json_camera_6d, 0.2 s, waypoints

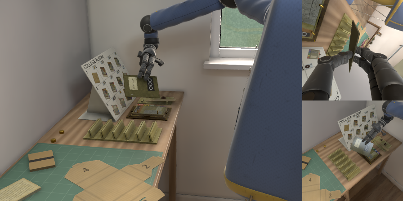R -39 -106 1595, -17 73 -66, 37 -58 -73, 0, tips 0 -11 175, 15 10 178, -15 9 178. Base. Camera 654, -2 -94 -35
{"arm": {"position": [-0.039, -0.106, 1.595], "rotation": [0.915, 0.365, 0.172, 0.367, -0.575, -0.731], "gripper": 0.000, "thumb": [0.000, -0.011, 0.175], "index": [0.015, 0.010, 0.178], "middle": [-0.015, 0.009, 0.178]}, "base": [0.000, 0.000, 0.000]}

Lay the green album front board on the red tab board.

{"arm": {"position": [-0.021, -0.083, 1.635], "rotation": [0.932, 0.361, -0.033, 0.233, -0.665, -0.710], "gripper": 0.000, "thumb": [0.000, -0.002, 0.171], "index": [0.015, 0.002, 0.174], "middle": [-0.015, 0.000, 0.174]}, "base": [0.000, 0.000, 0.000]}
